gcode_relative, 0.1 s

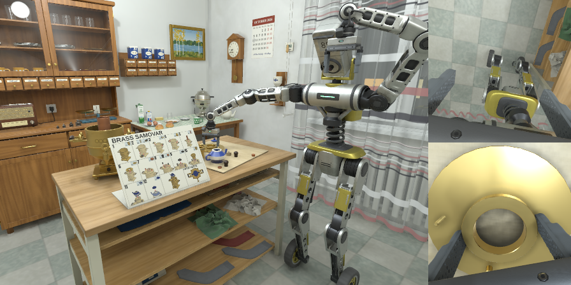R 345 -673 34, 0 0 -100, 54 -84 0, 89. L 307 148 528, 0 0 -100, 0 -100 0, 110. Base. Camera 1356 670 524, -59 -76 -27, -79 61 -1

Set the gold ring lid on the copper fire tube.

T1 G91 G1 X0.0 Y0.0 Z0.0 A0.0 B0.0 C0.1 S79.5
